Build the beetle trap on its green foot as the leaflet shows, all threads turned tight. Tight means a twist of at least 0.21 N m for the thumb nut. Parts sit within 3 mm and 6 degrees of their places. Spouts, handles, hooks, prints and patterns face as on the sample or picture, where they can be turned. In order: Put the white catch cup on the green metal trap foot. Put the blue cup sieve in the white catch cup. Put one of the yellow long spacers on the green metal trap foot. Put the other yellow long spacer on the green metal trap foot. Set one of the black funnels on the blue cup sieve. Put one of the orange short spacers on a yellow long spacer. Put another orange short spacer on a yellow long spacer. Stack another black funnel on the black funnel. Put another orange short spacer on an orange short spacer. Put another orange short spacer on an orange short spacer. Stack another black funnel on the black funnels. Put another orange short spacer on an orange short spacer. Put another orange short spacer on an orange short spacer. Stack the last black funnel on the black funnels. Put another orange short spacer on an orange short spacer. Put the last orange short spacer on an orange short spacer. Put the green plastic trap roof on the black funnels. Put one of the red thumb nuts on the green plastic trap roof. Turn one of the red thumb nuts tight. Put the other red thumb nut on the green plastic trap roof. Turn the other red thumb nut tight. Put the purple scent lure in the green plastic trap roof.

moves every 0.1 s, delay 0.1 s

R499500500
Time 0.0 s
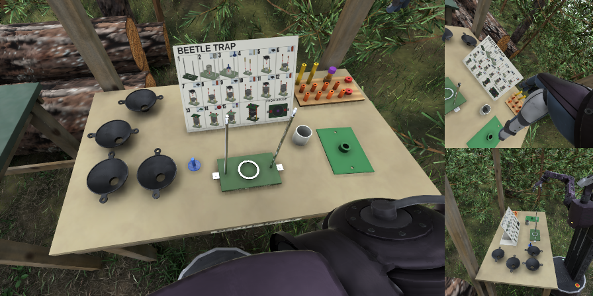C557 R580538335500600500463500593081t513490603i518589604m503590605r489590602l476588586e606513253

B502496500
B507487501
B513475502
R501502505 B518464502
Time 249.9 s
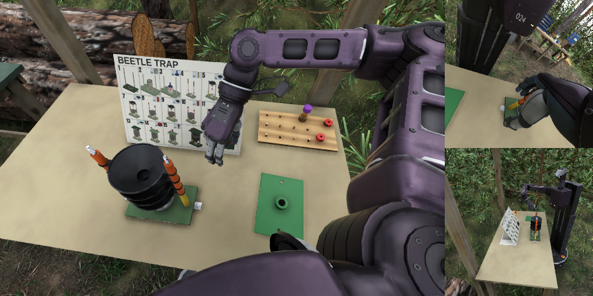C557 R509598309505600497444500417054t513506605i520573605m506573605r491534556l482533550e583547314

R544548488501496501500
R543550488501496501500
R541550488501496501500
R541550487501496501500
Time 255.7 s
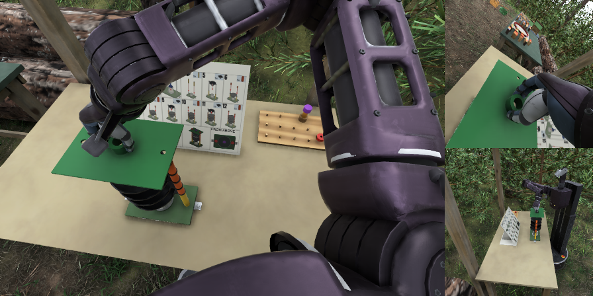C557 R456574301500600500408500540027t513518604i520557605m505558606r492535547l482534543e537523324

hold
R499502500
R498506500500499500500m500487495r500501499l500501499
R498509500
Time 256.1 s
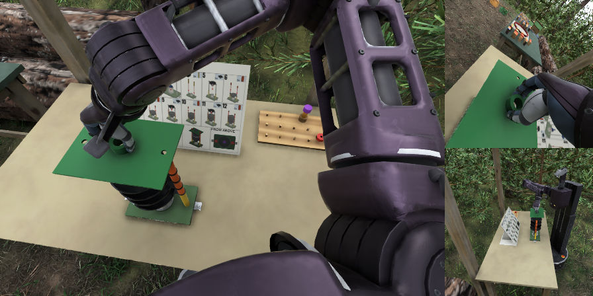C557 R456575302500600500408500539027t513518604i520557605m505558606r492535547l482534543e537523325

R498508499500499500500
R499508499
R499509499e499502501
R500508499
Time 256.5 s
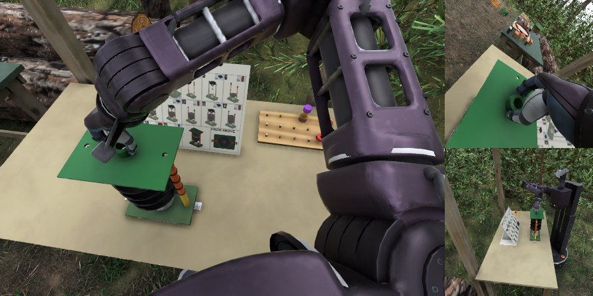C557 R455579302500600500408500538027t513518605i520557605m506558605r492535547l482535542e536526325

hold
hold
hold
R499505498501500499500
R498509498502500499500
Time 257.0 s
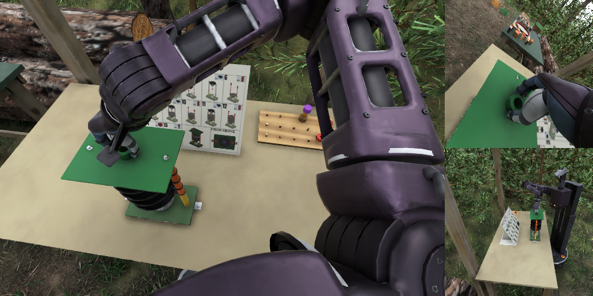C557 R455580302500600500408500539027t513518605i520557605m506558605r492535547l482535542e536526326

R499510499
R499507500501500500500
R499504499
R498503497
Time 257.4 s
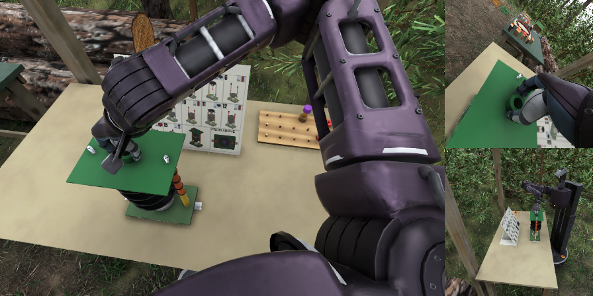C557 R455584302500600502408500538027t513518605i520557605m506558605r492535547l482535542e535528326

R499502496
R501501497
R501501499
R500501500
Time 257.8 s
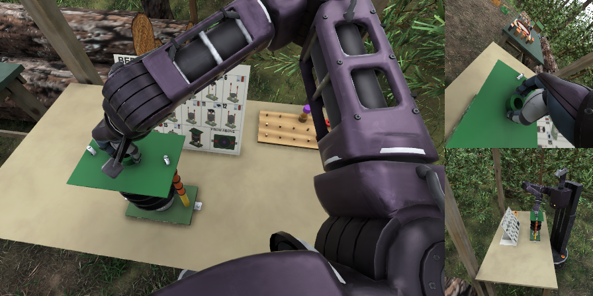C557 R455584301500600502408499538027t513518604i520557605m506558605r492535547l482535542e535528326

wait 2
Rt501512498i499494499m499493498
Rt500501500i500500501m500499500
Rt500498500i500502500m500502500
Rt500496500i500504500m501504500
Rt500491499i500511499m500511499r500500501l500500501
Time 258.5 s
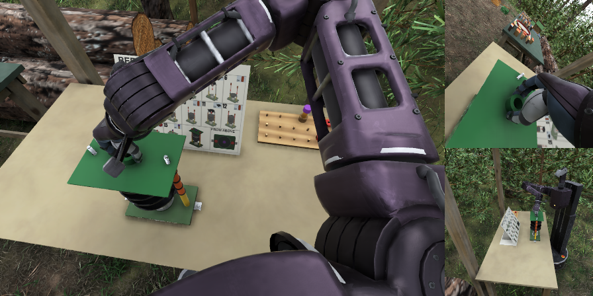C557 R455584302500600502408499538031t513516605i521559606m506559606r492535547l482535542e535528326

Rt500486499i500516499m500515499r500499503l501498504
Rt500486500i499516499m499511500r500498506l500499503
Rt500495500i499512499m499505500l501498505
R498500499t500501500i499501500
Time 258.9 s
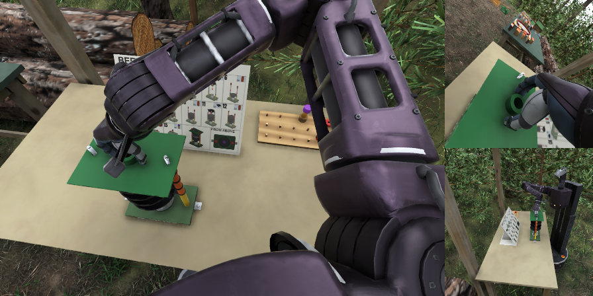C557 R455584302500600502408499538059t513503604i520575605m506573605r492534551l482534545e535529326

Rt500504500i500496500r500500502l500499503
R499500499i500495501r500500502
Rl500500501
Rt500502500r500500502l500500501
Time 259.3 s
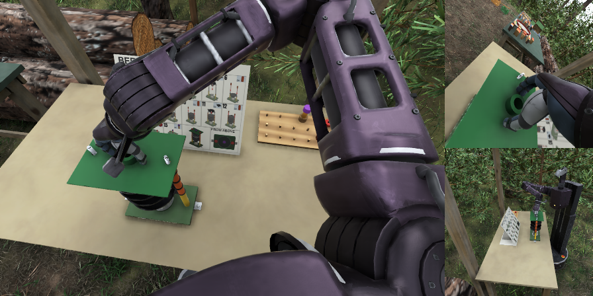C557 R455584302500600502408500538055t513505604i520573605m505573605r492533554l482533549e534529326

hold
R499496499
R499488499t499501500
R499474499
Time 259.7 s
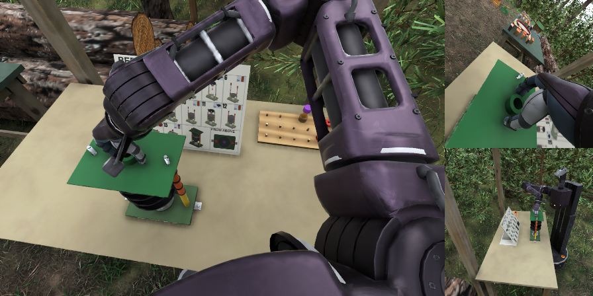C557 R455583302500600502408500538054t513506604i520573606m505573605r492533555l482533550e535527326

R499461498t500499500
R499459498
R500467498
R500479499e504486494
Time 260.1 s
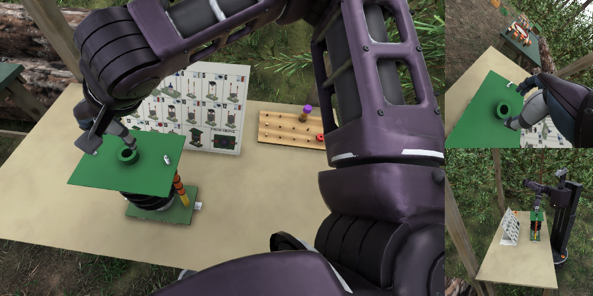C557 R455568302500600502408499538054t513506604i520573606m505573605r492533555l482533550e537519323

R499490499
hold
hold
hold
hold
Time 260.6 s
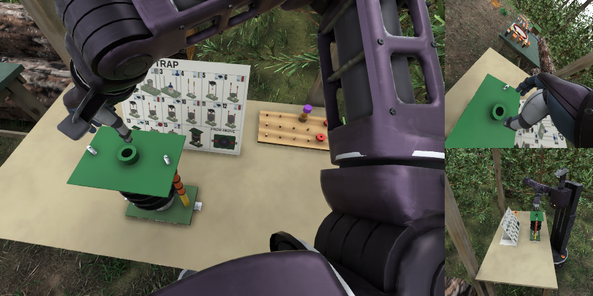C557 R455565302500600502408499538054t513506604i520573606m505573605r492533555l482533550e538517322

hold
hold
R499501499
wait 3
B500500495
B499501482
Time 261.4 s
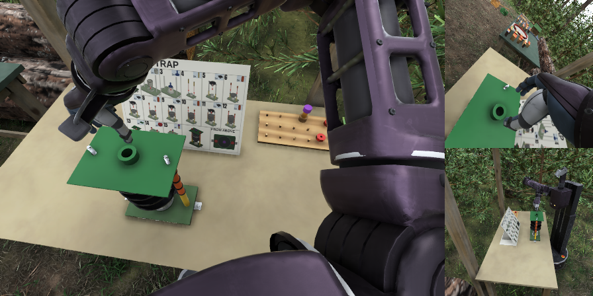C557 R455566302500600502408499538054t513506604i520573606m505573605r492533555l482533550e538517322

B498501464
B498501449
R500499498 B497502440
B497502439
